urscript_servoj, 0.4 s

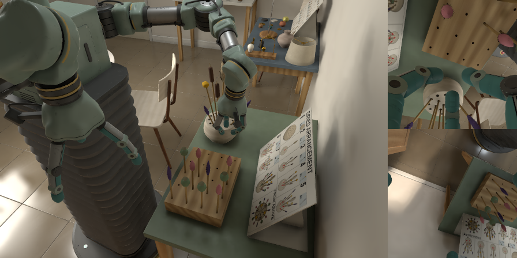R joints 118 53 -92 107 -115 131 100, 431 -282 498, 0 0 -100, 0 100 0, 142, tips 0 -82 147, 71 41 147, -71 41 147. L joints 96 24 -108 81 -108 99 -96, 543 152 272, -12 6 -99, -50 -87 1, 25, tips 0 21 146, 18 -10 147, -17 -10 146. Torso joints 480. Base. Camera 761 -485 862, -36 66 -66, 89 45 -4
servoj([2.0590, 0.9249, -1.6114, 1.8750, -2.0073, 2.2793, 1.7376]) # right
rq_move(0) # right
set_thumb([0.000, -0.082, 0.147]) # right
set_index([0.071, 0.041, 0.147]) # right
set_middle([-0.071, 0.041, 0.147]) # right
servoj([1.6784, 0.4260, -1.8867, 1.4092, -1.8930, 1.7234, -1.6827]) # left
rq_move(209) # left
set_thumb([0.000, 0.021, 0.146]) # left
set_index([0.018, -0.010, 0.147]) # left
set_middle([-0.017, -0.010, 0.146]) # left
set_torso([0.480])
set_base([0.000, 0.000, 0.0000])

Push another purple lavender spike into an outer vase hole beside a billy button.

servoj([1.6372, 0.2601, -1.8323, 1.4777, -1.9539, 1.6122, -1.5689]) # left
rq_move(210) # left
set_middle([-0.018, -0.010, 0.146]) # left
